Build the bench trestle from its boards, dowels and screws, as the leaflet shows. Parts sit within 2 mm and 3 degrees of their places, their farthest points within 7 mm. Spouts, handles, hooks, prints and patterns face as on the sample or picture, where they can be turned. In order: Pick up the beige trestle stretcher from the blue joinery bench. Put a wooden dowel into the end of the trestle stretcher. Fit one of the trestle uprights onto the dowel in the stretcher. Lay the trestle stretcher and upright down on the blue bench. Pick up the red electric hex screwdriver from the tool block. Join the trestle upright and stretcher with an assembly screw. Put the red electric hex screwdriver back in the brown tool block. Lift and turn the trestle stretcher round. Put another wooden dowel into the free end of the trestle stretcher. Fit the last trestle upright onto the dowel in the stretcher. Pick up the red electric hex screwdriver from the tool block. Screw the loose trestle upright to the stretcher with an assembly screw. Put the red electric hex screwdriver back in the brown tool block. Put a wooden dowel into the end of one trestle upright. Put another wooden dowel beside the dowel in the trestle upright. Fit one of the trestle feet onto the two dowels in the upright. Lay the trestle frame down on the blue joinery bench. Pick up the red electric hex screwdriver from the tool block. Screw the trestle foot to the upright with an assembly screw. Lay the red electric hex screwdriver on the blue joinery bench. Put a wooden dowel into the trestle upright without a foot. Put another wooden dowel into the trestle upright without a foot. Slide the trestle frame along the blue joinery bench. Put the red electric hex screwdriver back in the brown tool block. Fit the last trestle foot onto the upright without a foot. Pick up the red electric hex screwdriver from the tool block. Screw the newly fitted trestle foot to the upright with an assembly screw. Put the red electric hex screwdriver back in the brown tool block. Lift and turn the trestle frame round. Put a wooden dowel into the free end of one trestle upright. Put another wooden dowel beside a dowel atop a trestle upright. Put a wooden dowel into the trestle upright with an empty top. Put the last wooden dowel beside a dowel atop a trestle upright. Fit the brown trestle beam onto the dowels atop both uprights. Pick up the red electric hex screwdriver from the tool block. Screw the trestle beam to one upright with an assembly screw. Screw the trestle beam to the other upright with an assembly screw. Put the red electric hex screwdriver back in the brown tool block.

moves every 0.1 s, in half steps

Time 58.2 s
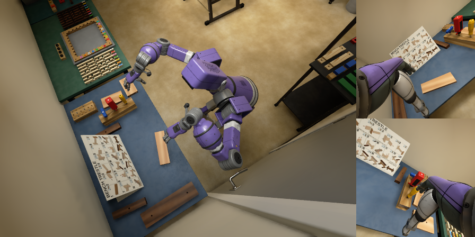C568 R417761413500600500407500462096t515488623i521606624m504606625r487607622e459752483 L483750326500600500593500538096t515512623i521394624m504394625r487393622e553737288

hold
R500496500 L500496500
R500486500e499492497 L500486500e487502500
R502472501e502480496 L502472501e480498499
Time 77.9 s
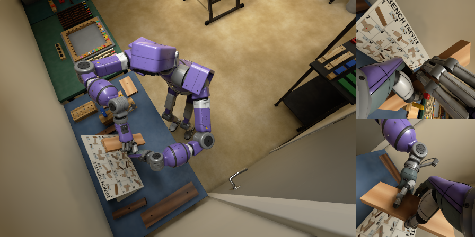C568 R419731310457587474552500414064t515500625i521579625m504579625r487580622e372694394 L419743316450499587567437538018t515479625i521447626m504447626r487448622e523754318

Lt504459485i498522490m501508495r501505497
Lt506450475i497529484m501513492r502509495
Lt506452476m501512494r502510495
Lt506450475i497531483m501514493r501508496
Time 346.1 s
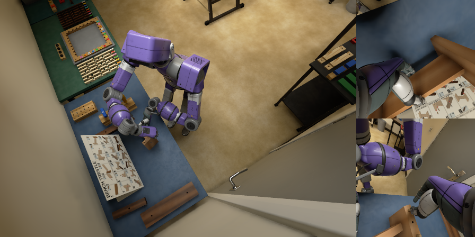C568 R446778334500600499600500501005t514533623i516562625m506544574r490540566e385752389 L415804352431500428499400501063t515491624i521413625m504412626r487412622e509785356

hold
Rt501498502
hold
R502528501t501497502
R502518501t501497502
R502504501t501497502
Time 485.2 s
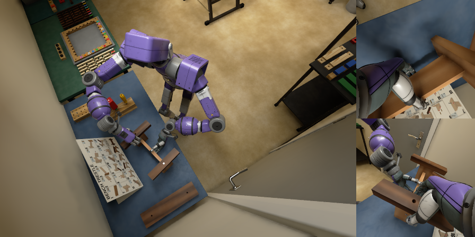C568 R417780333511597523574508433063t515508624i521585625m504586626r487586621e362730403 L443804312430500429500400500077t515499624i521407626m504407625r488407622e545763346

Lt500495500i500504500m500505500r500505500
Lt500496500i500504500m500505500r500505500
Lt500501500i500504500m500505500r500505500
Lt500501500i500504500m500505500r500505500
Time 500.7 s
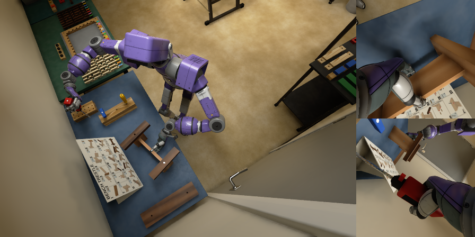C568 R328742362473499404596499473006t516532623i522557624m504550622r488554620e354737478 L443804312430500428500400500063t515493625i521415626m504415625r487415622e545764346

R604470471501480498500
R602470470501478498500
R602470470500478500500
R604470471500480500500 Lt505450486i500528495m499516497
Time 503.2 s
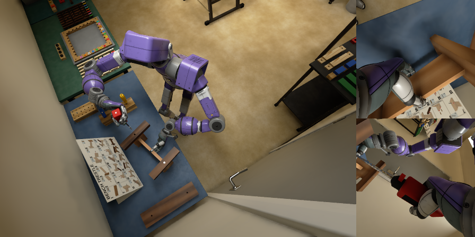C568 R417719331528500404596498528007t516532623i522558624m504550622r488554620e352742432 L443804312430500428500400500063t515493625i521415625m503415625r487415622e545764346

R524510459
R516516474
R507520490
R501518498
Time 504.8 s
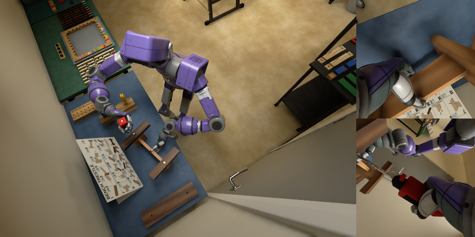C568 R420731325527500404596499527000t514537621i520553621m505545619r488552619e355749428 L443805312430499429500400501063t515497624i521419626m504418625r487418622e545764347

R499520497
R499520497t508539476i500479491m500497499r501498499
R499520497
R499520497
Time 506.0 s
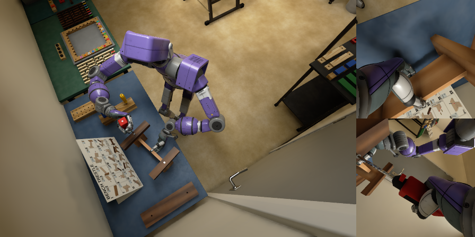C568 R420732325528501404596499528000t513538621i520554622m505545620r488551619e355750428 L443805312430499429500400501063t515497624i521419626m504418625r487418622e545764347

hold
hold
hold
hold
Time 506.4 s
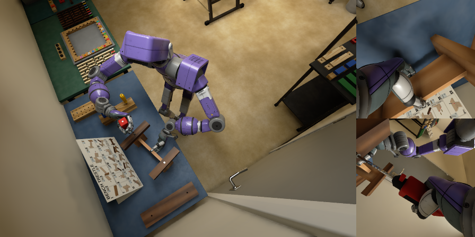C568 R421733324529501404596499529000t514538621i520554622m505545620r488551619e356750428 L443805312430499429500400501063t515497624i521419626m504418625r487418622e545764347

hold
hold
hold
R496512498
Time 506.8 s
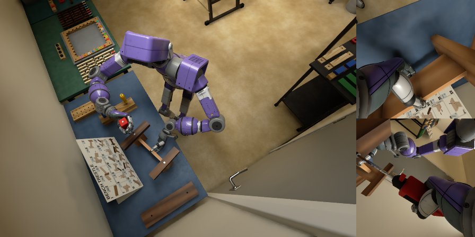C568 R421734324529500404596499529000t514538621i520554622m505545620r488551619e356751428 L443805312430499429500400501063t515497624i521419626m504418625r487418622e545764347

R497516496
R497516496
Lt506442483
R497516496
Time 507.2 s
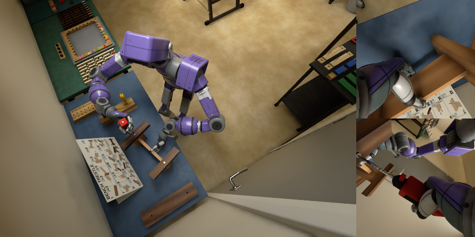C568 R421734324529500404596499529000t514538620i520554622m505545620r488551619e356751428 L442805312430499429500400501063t515497624i521419626m504418625r487418622e545764347

hold
R498516499
hold
R497516496
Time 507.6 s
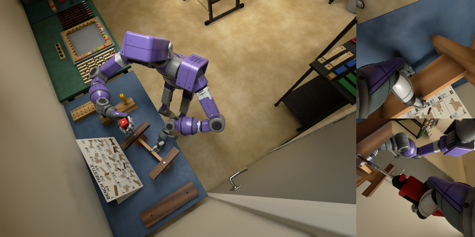C568 R421735325530500404596499530000t514538620i520554622m505545620r488551619e356752428 L442805312430499429500400501063t515497624i521419626m504418625r487418622e545764347

hold
R497516496
Rt507537478m500496498
R496516495
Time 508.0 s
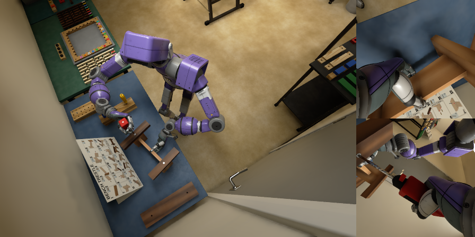C568 R421735325531500405595499531000t514539620i520554622m506545620r489551619e356752428 L442805312430499429500400501063t515496624i521419626m504418625r487418622e544764347

R497518496
hold
R497520496
R496522495
hold
hold
R497524496
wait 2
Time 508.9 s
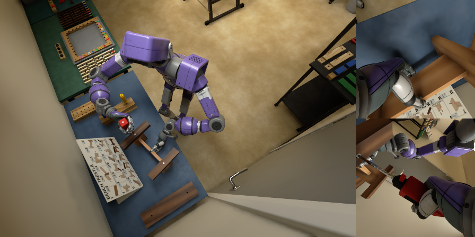C568 R421735324530501405595498530000t514538620i520554622m506545620r488551619e356752427 L442805312430499429500400501063t515496624i521419626m504418625r487418622e544764347

hold
R498514499
R498504499497502501500
R501502498496494500500
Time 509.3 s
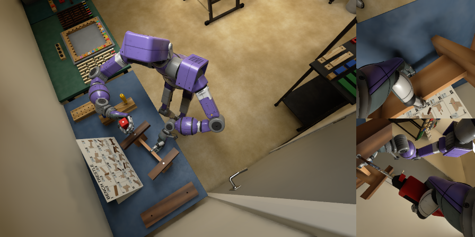C568 R421735325532501405595499532000t514538620i520554622m506545620r489551619e356751427 L442805312430499429500400501063t515497624i521419626m504418625r487418622e544764347

R503500499496488498500 L505510503
R503500499498486499500 L505504503
R503500499498486499500 L505496503
L504496502t504442482i498527494r501507500
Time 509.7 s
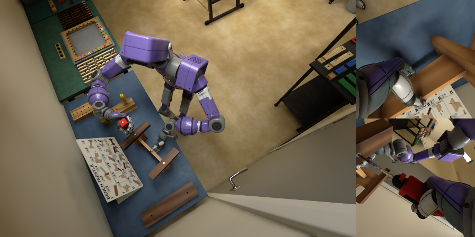C568 R422735325542500409591498542000t515538620i520554622m506545620r489551619e358754424 L442805312430501429499400500063t515495624i521417626m504417625r487416622e545764346

R502500501 L504498502499500502500
R502500501500500500500 L502498501
R500500500 Li500531494m501516497r501508499
hold
hold
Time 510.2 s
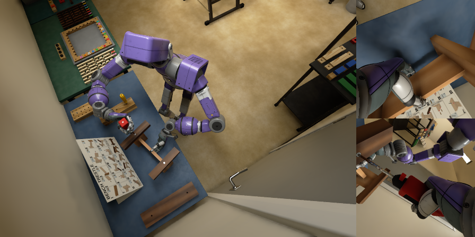C568 R422735325542500409591498542000t515538620i520554622m506545620r489551619e359754424 L443805312430500429500400500063t515494624i520416626m504415625r487415622e545764346

R500482500t505535480i500479491m499497499r500499500
R498466504t504529486i500483494m499499500r500501501
R485466519499498502500t502523491i500487496m499501501
R468484539t502519493i501488497m500502501
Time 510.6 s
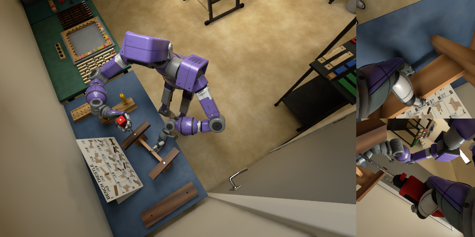C568 R420729328543499410590499543000t514537621i519556623m505546621r489552620e357751425 L443805312430500429500400500063t515494624i521416626m504415625r487415622e545764346

R450502560500496500500t502517494i502489497m500503502
R441520573501496498500t502515495i500489497r499501500
R439530576501494498500t501514496i500489497
R437536575502494501500t501513497i500490497m500501501
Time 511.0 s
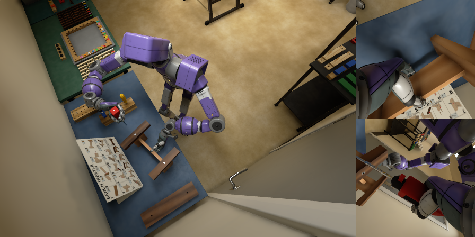C568 R407733343546499411589498546002t513536622i521558624m505548622r488554620e354752441 L443805312430500429500400500063t515494624i521416626m504415625r487415622e545764346

R437540575502494501500t502512496
R440544575t502512497m500501500
R441546573500496500500t502511497
R441546573500494500500
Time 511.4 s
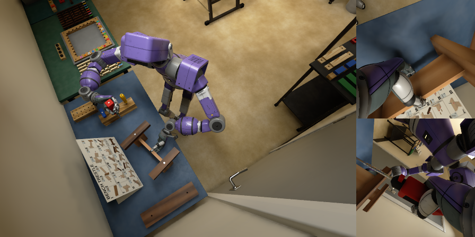C568 R394743359548499413587498548002t513536622i522557624m505549623r488554620e353750459 L443805312430500429500400500063t515494624i521416626m504415625r487415622e545764346

R439546572
R439546572503496499500
R438548574503494499500
R441548573500494500500e502464539
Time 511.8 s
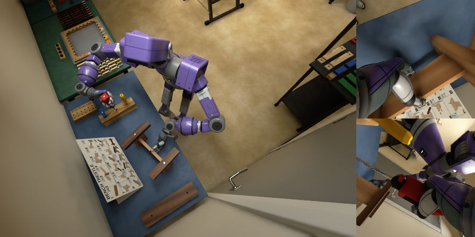C568 R381753375551499414586497551002t513536622i522557624m505549623r488554620e354744471 L443805312430500429500400500063t515494624i521416626m504415625r487415622e545764346

R448548563500496500500
R461546547
R479546527502498501500
R493540510
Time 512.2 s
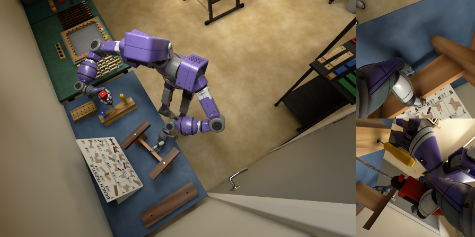C568 R375762383553499415585497553002t513536622i522557624m505549623r488554620e355741475 L443805312430500429500400500063t515494624i521416626m504415625r488415622e545763347

R500526500t503510497
hold
hold
hold
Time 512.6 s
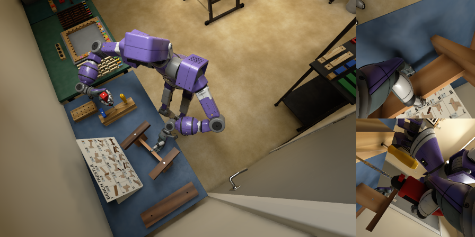C568 R375764383553499415585497553002t515536622i522557624m505549623r488554620e355743475 L443805312430500429500400500063t515494624i521416626m504415625r488415622e545763346

R502506501506500501500
R502514501510500503500
R502518501
R502518501504500502500
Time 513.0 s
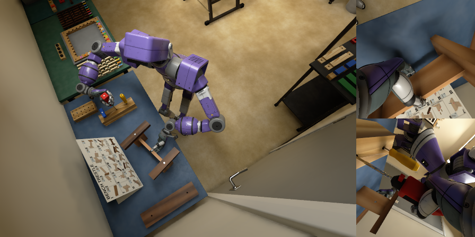C568 R375767383553503415585496553002t515536622i522557624m505549623r488554620e355743474 L443805312430500429500400500063t515494624i521416626m504415625r488415622e545763347

R502514501
hold
R500500500
hold
R500502500
R500516500
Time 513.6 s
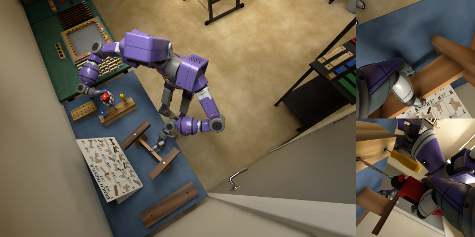C568 R375769383553504415585496553002t514536622i522557624m505549623r488554620e355744474 L443805312430500429500400500063t515494624i521416626m504415625r488415622e545763347

R500534500
R499554502
R498570504i499492497m500501500r500500501
R497548501
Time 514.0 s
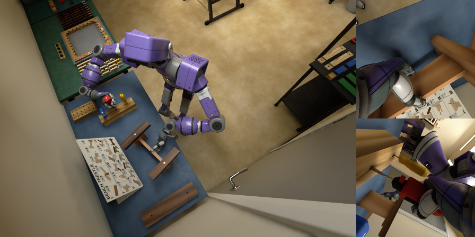C568 R375778383553504415585496553002t513536621i521557624m505550623r487554620e357750472 L443805312430500429500400500063t515494624i521416626m504415625r488415622e545764347

R500536500498500499500t502508498i499494498
R500518500t500502499i500498500m500499500r500499499
Rt500499500i501501501m500499500r500500499
R500498500t500499500i501501500m500501500r500501499
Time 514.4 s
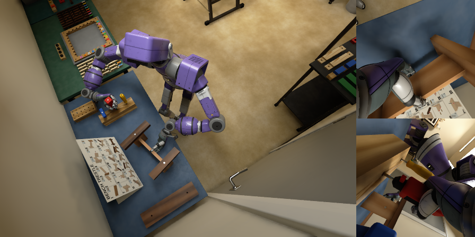C568 R375783383553503415585496553004t513535621i521558624m505550623r487555621e358753471 L443805312430500429500400500063t515494624i521416626m504415625r488415622e545763347

Rt500499500i501501500m500503500r500502500
Rt500498500i500502500m500504500r500503500
Rt500493501i500506500m500508501r500507500
Rt501484502i499514501m500518502r500512500
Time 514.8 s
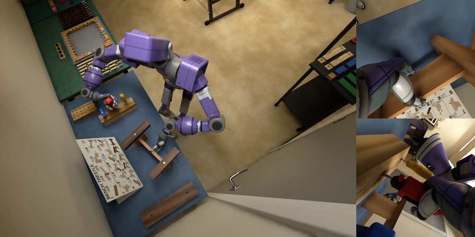C568 R375782383553503415585496553011t513532622i522562624m505554623r487559620e358753471 L443805312430500429500400500063t515494624i521416626m504415625r488415622e545763347

Rt502477502i499520500m500519502r500516501
Rt501479502i499519501m500520502r500519501
Rt501489501i500511500m499517501r500516501 Lt506445483
Rt500498500i500504500r500511500
